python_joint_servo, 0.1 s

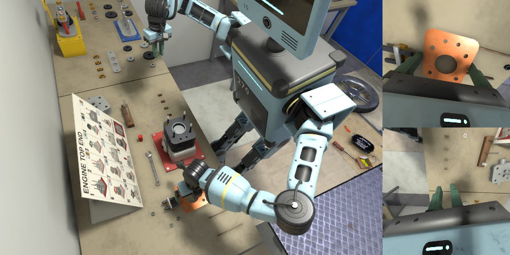R joints 117 66 -75 117 -76 108 -52, 396 -329 282, 0 1 -100, 96 27 0, 20. L joints 104 47 -107 106 -99 71 153, 455 236 12, 0 0 -100, -100 -4 0, 110. Torso joints 466. Base. Camera 653 505 920, -30 -51 -81, -91 40 8
right.servo_j([2.043, 1.155, -1.306, 2.038, -1.327, 1.887, -0.914])
right.gripper.move(0.020)
left.servo_j([1.810, 0.814, -1.866, 1.844, -1.735, 1.245, 2.675])
left.gripper.move(0.110)
torso.move(0.466)
base.move(0.000, 0.000, 0.000)

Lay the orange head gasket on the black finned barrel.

right.servo_j([2.045, 1.156, -1.305, 2.039, -1.326, 1.888, -0.914])
left.servo_j([1.808, 0.818, -1.868, 1.857, -1.735, 1.248, 2.680])
